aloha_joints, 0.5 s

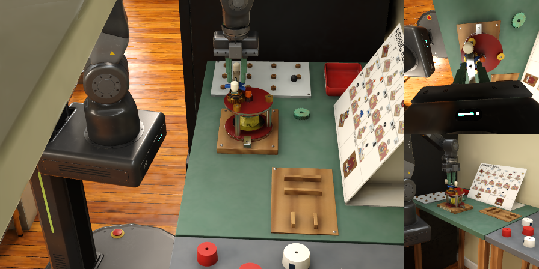R joints -23 12 106 0 62 103, 394 67 168, 0 -1 -100, 98 18 0, 24. Torso joints 464. Base. Camera 729 -1367 1041, -24 78 -58, 96 26 -4
[-0.394, 0.211, 1.856, -0.005, 1.078, 1.790, 0.22, 0.464, 0.000, 0.000, 0.000]

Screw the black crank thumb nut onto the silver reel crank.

[-0.463, 0.319, 1.652, -0.006, 1.171, 1.284, 0.30, 0.464, 0.000, 0.000, 0.000]
